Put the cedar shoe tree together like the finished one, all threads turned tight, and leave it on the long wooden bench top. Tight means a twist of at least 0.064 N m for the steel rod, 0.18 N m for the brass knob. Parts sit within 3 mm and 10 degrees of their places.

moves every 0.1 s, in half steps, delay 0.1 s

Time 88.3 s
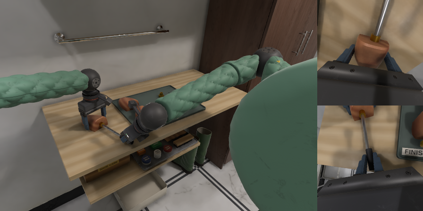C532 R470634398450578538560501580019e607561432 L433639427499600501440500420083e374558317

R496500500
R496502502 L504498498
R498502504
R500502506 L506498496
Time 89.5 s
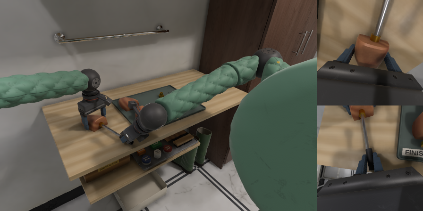C532 R470634399449578538560501580019e607562432 L433639427499600501440501420083e374558317

hold
R496496504
R492496508
R490496510e494504502
R504498498500500500500e504506502 L508498494
R506498498502500502500
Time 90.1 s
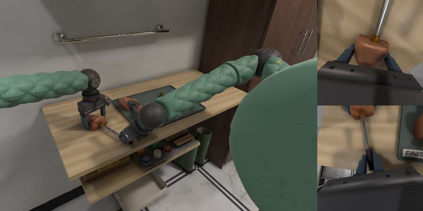C532 R469634399450578537560501580019e607561432 L432639427498600502440501420083e374558317

hold
hold
R500496500
hold
hold
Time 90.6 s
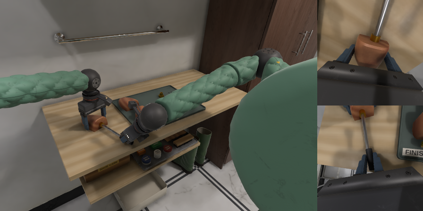C532 R470634399449577537560501580019e607562432 L433639427499600501440500420083e374558317

R504498498502502502500
R508498494
R506498492
R504496492
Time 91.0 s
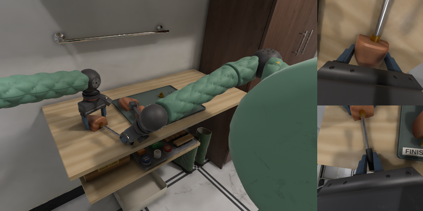C532 R470634398449577539561500580019e607562432 L433639427499600501440501420083e374558317

hold
hold
R502498498
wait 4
R500496496
R498496498
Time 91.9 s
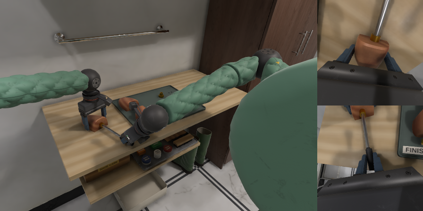C532 R471634397449577539561500579019e607562432 L433639427499600501440500420083e374558317

R494496500
R492496504
R492496506
R492496508
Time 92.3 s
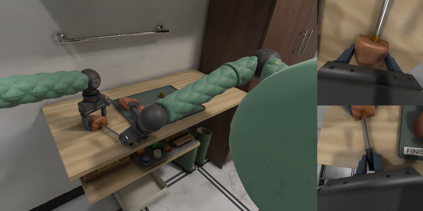C532 R469634397449577539561500579019e606562432 L433639427499600501439500420083e374558317

R494498508 L504500498
R494498506
R494496506 L504498498
R494496506
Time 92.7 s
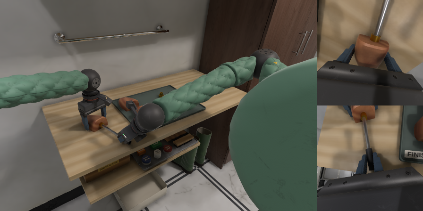C532 R468634399449577539561500580019e605563432 L433639427499600501440500420083e374558317

R494496506
R492496506
R492496506
R492496506e496502502
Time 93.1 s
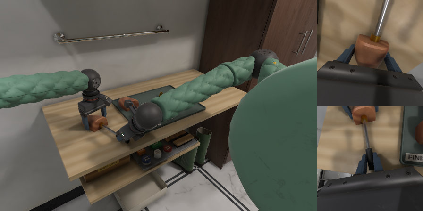C532 R466634401449577539561500579019e604563432 L433639426499600501439500420083e374558317

R494496506e492504500
R494496506e496506502
R494498506e496506502
R492498506
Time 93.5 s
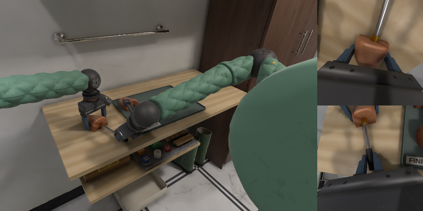C532 R464634402449577539561500579019e603562432 L433639426499600501439500420083e374558317

R492496506
R492496506
R494496506
R494498506
